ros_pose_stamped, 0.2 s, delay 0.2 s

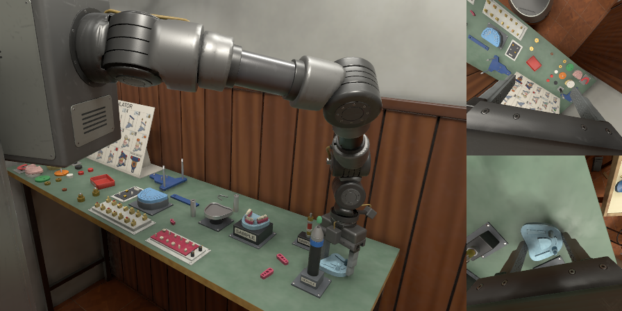R 327 -658 22, 0 0 -100, -65 -76 0, 70. L 561 293 428, 0 0 -100, 0 100 0, 110. Base. Camera -481 -556 587, 92 21 -34, 23 -97 2
right_pose: {position: {x: 0.3268, y: -0.6583, z: 0.0218}, orientation: {x: -0.937, y: 0.349, z: 0.002, w: 0.001}}
right_gripper: {position: 0.0702}
left_pose: {position: {x: 0.5612, y: 0.2925, z: 0.4279}, orientation: {x: 0.000, y: -1.000, z: 0.000, w: 0.001}}
left_gripper: {position: 0.1100}
base: {forward: 0.0000, left: 0.0000, turn_left: 0.000}

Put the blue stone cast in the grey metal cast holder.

right_pose: {position: {x: 0.3293, y: -0.6513, z: 0.0930}, orientation: {x: -0.934, y: 0.358, z: 0.001, w: 0.001}}
right_gripper: {position: 0.0602}
left_pose: {position: {x: 0.5611, y: 0.2928, z: 0.4279}, orientation: {x: 0.000, y: -1.000, z: 0.000, w: 0.001}}
